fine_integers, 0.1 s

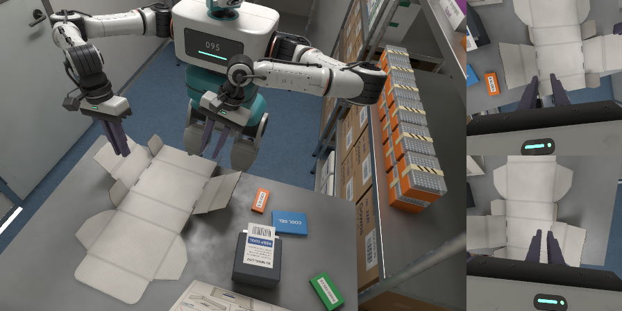R 532 -107 177, 13 19 -97, -5 -98 -20, 14. L 428 116 177, 24 -19 -95, 1 -98 20, 30. Base. Camera 906 330 786, -62 -18 -77, -36 93 7
53173,-10681,17712,-29366,878,-1779,1379,42809,11640,17687,29187,479,3542,2998,0,0,0

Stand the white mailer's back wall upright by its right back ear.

56917,-11278,15737,-30381,535,-671,4479,39191,12231,15712,30234,213,3286,4540,-11,-3,-3
